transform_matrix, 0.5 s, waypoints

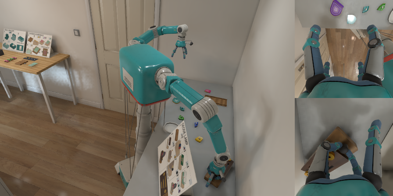R 120 -688 52, 2 0 -100, -34 94 -1, 16, tips 0 -15 122, 81 0 120, 0 15 123, -78 0 121. L 422 176 439, 0 0 -100, 0 -100 0, 126, tips 0 73 123, 73 0 123, 0 -73 123, -73 0 123. Base. Camera -541 -1082 1058, 38 73 -57, 89 -45 2
right matrix: -0.940 -0.340 0.017 0.120 -0.340 0.941 0.000 -0.688 -0.015 -0.006 -1.000 0.052; gripper: 0.016; thumb: 0.000 -0.015 0.122; index: 0.081 0.000 0.120; middle: 0.000 0.015 0.123; ring: -0.078 0.000 0.121
left matrix: 1.000 -0.003 -0.001 0.422 -0.003 -1.000 -0.003 0.176 -0.001 0.003 -1.000 0.439; gripper: 0.126; thumb: 0.000 0.073 0.123; index: 0.073 0.000 0.123; middle: 0.000 -0.073 0.123; ring: -0.073 0.000 0.123
base: 0.000 0.000 0.000

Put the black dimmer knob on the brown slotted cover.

right matrix: -0.934 -0.335 0.126 0.119 -0.332 0.942 0.040 -0.689 -0.132 -0.005 -0.991 0.044; gripper: 0.001; thumb: 0.000 -0.007 0.119; index: 0.084 0.000 0.117; middle: 0.000 0.002 0.117; ring: -0.076 0.000 0.122
left matrix: 1.000 -0.003 -0.002 0.423 -0.003 -1.000 -0.002 0.176 -0.002 0.002 -1.000 0.438
